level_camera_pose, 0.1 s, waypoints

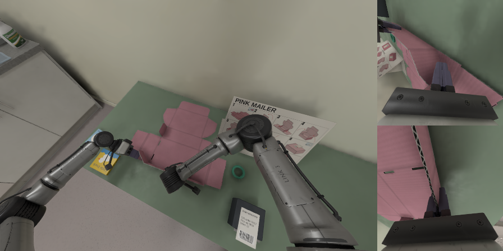R -49 665 73, 5 98 18, -33 18 -92, 2. L -274 661 175, 67 70 -23, -66 71 23, 0. Base. Head 0 62. Camera 712, 0 88 47, 100 0 0
R488666268505598518467518408002 L431665294567570477434571523000 B500500500 E500500

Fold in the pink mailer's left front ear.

R487666268506598517467518407001 L438664297567571477433570524005 E501500
